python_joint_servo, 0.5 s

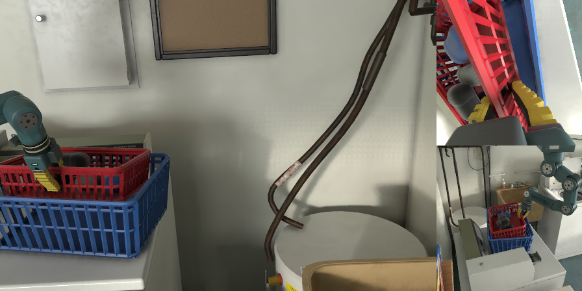R joints -51 -64 47 115 14 -85 47, 132 155 451, -3 34 -94, 7 -94 -34, 7. Torso joints 598. Base. Camera 875 -814 968, -27 90 -36, 96 27 -6
arm.servo_j([-0.882, -1.109, 0.828, 2.015, 0.242, -1.479, 0.817])
arm.gripper.move(0.007)
torso.move(0.598)
base.move(0.000, 0.000, 0.000)

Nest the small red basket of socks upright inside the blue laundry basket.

arm.servo_j([-1.053, -0.961, 0.758, 1.773, 0.095, -1.427, 0.972])
arm.gripper.move(0.002)
